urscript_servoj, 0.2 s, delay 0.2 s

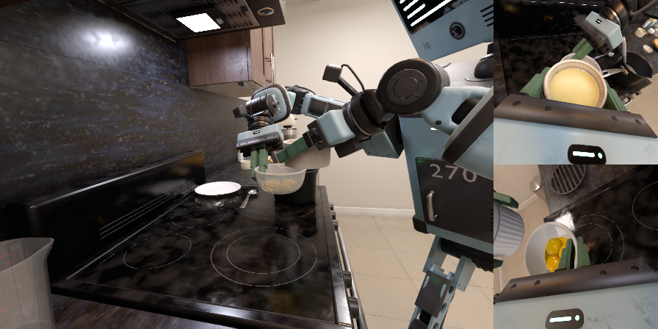R joints -21 118 45 108 -57 40 -4, 543 -262 177, 43 53 -73, 60 -77 -21, 7. L joints 98 8 -58 93 -104 58 -1, 510 -159 235, 19 -86 -47, -98 -22 1, 89. Torso joints 437. Camera 831 194 304, -48 -86 -19, -86 50 -5
servoj([-0.3750, 2.0635, 0.7890, 1.8930, -0.9976, 0.6956, -0.0756]) # right
rq_move(238) # right
servoj([1.7131, 0.1459, -1.0041, 1.6291, -1.8158, 1.0167, -0.0120]) # left
rq_move(49) # left
set_torso([0.437])

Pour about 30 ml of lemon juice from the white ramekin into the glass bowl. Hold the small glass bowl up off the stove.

servoj([-0.3884, 2.0611, 0.8177, 1.9019, -0.9909, 0.7074, -0.0734]) # right
rq_move(254) # right
servoj([1.7241, 0.0644, -1.0323, 1.5703, -1.8391, 0.9953, -0.0114]) # left
rq_move(72) # left
